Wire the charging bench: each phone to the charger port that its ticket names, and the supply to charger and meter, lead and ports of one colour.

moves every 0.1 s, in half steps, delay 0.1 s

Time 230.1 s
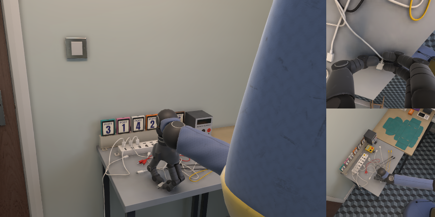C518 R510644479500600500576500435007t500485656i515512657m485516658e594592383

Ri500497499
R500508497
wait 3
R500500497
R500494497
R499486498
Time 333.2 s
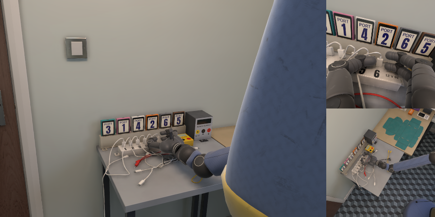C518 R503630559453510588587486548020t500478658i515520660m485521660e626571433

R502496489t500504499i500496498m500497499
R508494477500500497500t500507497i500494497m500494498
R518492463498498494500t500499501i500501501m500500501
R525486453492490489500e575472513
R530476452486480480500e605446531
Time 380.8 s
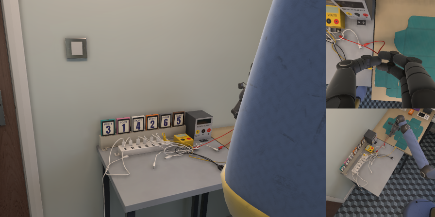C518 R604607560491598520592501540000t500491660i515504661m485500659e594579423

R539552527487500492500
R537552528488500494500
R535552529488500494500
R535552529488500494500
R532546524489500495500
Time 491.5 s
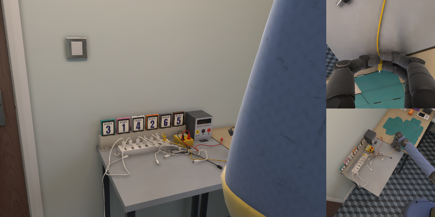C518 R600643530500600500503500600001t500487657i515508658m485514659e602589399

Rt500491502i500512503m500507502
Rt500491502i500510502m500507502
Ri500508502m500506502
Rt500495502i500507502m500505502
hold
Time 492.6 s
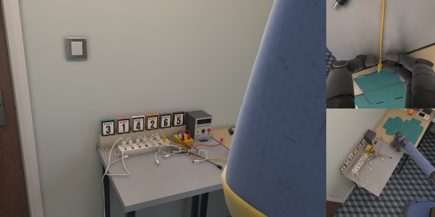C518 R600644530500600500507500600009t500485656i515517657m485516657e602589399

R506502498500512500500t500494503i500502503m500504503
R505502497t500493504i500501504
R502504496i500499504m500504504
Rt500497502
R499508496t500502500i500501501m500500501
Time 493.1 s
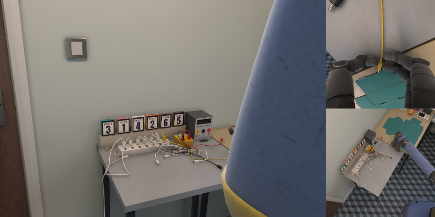C518 R601643530500600500512500599011t500481657i515514659m485516658e602589399

Rt500508497i500496498m500495499
Rt500513494i500492496m500491497
Rt500513494i500491496m500490496
Rt500511495i500492497m500491497
Rm500490497
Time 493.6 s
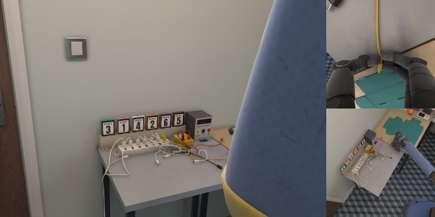C518 R601644530500600500512500599002t500488656i515508656m485515657e602589399

Rt500511494m500489497
Rt500511494i500494498
hold
hold
Rt500512494i500494497m500488496
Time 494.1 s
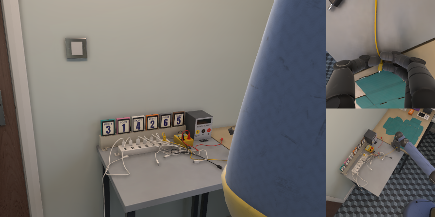C518 R601644530500600500512500599001t500488656i515507657m485515658e602589399

hold
hold
hold
hold
hold
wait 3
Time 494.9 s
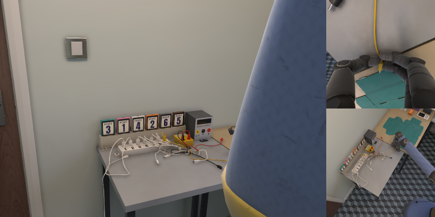C518 R601644530500600500512500599000t500488657i515507657m485515658e602589399

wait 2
R500504497
R500496497
R499484498500496500500t500513493i500494497m500487496
R494468502501488502500
R483458507501472504500t500513492i500494497m500486494
R473458514500454507500t500510494i500496499m500488496
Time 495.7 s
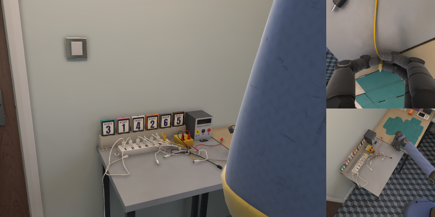C518 R600640531499600500506500600000t500489658i515506657m485514659e600588400

R462470522500432507500t500508495i500498499m500490497
R454480528500418510500t500509494i500496498m500489496
R450486533502410513500t500512493i500495498m500488495
R450488533505408514500t500513492i500494497m500487494
R449490532509406513500t500514490i500493496m500486493
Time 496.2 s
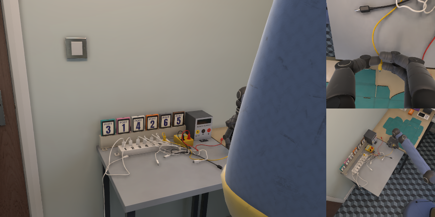C518 R589634538491600497442497581000t500489659i515505658m485513660e586583411

R449490532510406515500t500515490i500493496m500485493
R447488533512406516500
R447488533513406515500i500493496
R447490533516408516500
R449490536516414516500
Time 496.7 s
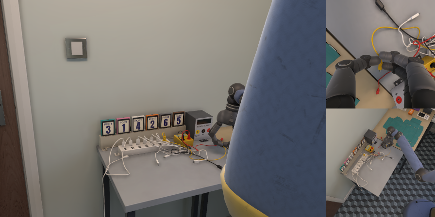C518 R575633547482598496402482509000t500490659i515505658m485513660e574575424

R453492541514428512500
R458496547511446509500
R463500556509466506500
R467504558505482504500
R476504552502494503500
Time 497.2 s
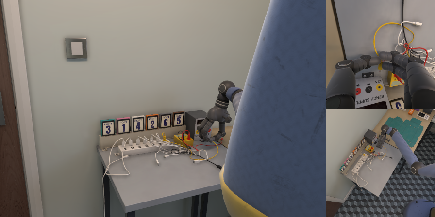C518 R563633560476597494413476457000t500490659i515505658m485513660e577565441

R482502540
R489498525
R495496513
Rt500514490m500486493
R499496498t500510493i500496498m500489495
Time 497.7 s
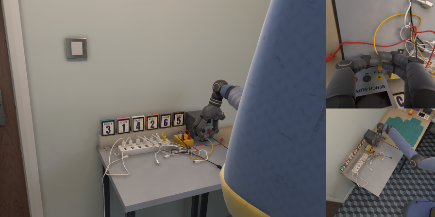C518 R559634569475597494414475456000t500490659i515505658m485513660e581560447

Rt500507496i500499500m500491497
hold
hold
Ri500498499
R500492497
R500488500498500497500
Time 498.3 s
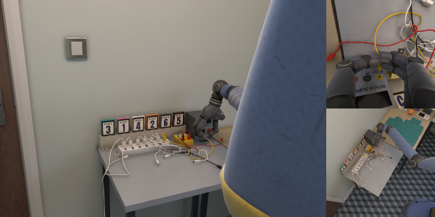C518 R559634569475597494414475456000t500490659i515505658m485513661e581560447

R498486501496502498500
R497484502496502498500
R498486504498502497500
R496490508
R495494511
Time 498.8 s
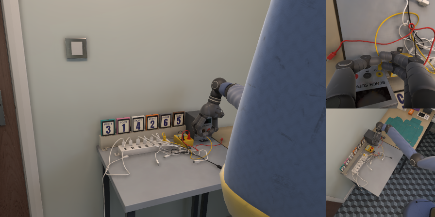C518 R559632570477597492412476458000t500490659i515505658m485513661e582558450

R494496509
R496496505
R495496503t500509494i500497498m500490495
Rt500510493i500495497m500489494
Rt500511493i500494497m500487494
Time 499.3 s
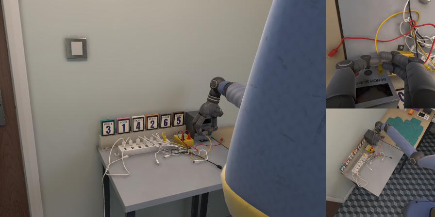C518 R559632572477597492412476458000t500490659i515505658m485513661e582556452

Rt500513492i500493496m500486493
Rt500514490i500492495m500485492
hold
Rt500514490
R498496497500500497500
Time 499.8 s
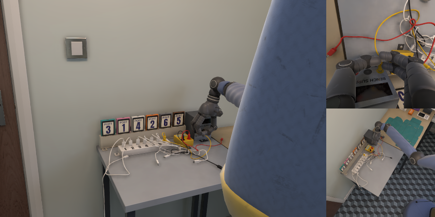C518 R558632572477597492412476458000t500490659i515505658m485513661e582556452

R496494498501500494500
R496494498502500496500
R497494500501500502500
R499496498497500507500
R499496498496500508500
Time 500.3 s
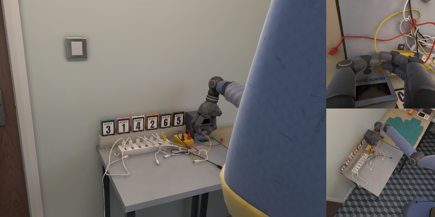C518 R558632572479597493412478458000t500491659i515505658m485513661e582556452

R497496500497500507500
R497496500500500500500
hold
R497496500500500497500
R497496500502500499500
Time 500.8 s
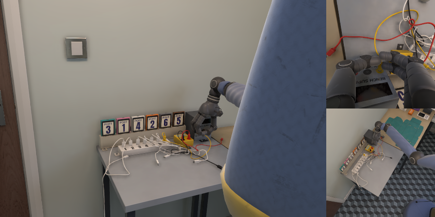C518 R558632572477597491413475458000t500491659i515505658m485513661e582556452

hold
hold
hold
R496496505
R494496509
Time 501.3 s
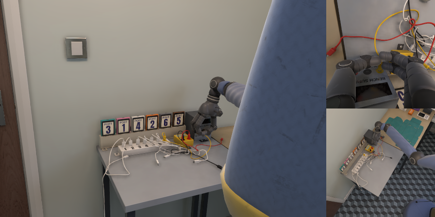C518 R558632572477597492412476458000t500491659i515505658m485513661e582556452

R494494509
R494494509
R494494509
R493494510
R492494513
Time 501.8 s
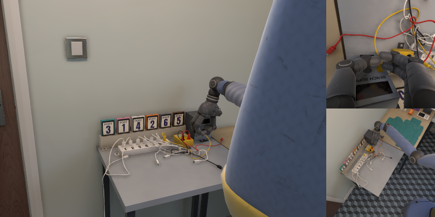C518 R558632573477597492412476458000t500491659i515505658m485513661e583555454

hold
R492494516
hold
hold
hold
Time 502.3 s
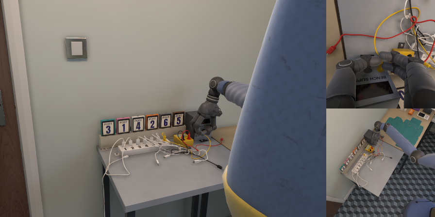C518 R558632574477597492412476458000t500491658i515505658m485513661e584554454

R492494513
R495492503
R498492494
R500494493t500508493i500497497m500490494
Rt500496498i500507500m500500497
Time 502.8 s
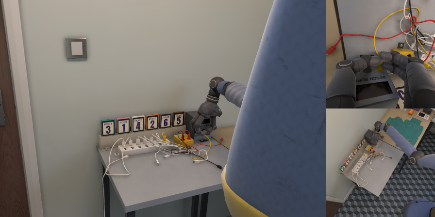C518 R557632573477597492412476458000t500491658i515505658m485513661e583556453

Rt500489500i500514502m500507499
Rt500487501i500516503m500508500
Rt500488503i500510502m500508501
Rt500495501m500503501
Rt500499500
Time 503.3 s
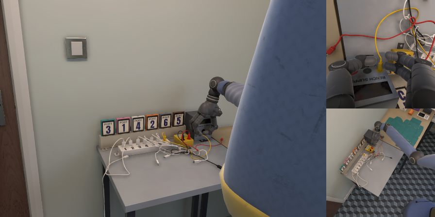C518 R558632573477597492412476458020t500477658i515520660m485521660e582556453

Rt500501500m500499500
hold
Rt500501500
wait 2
R501488494t500501500
R504480488500502500500
R505470477499510498500
R507462461495522496500
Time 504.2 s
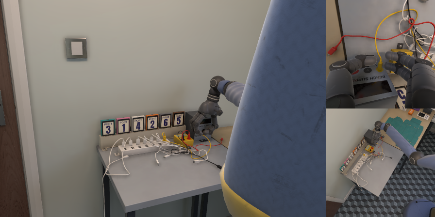C518 R558630572477597492412476459019t500479659i515520660m485520660e580558450

R510458449491534494500
R512460437487546489500
R515468431485560489500
R515478428482570488500
R515490428482580488500
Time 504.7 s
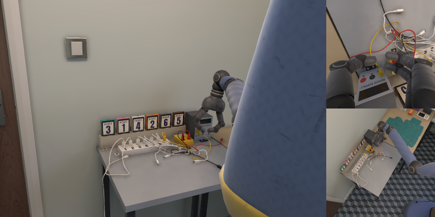C518 R562621557480598492402480500018t500479659i515520660m485520660e569568433

R515496431482586486500
R515498431486590483500
R513496432489592481500
R512498430497592478500
R513498432501590474500
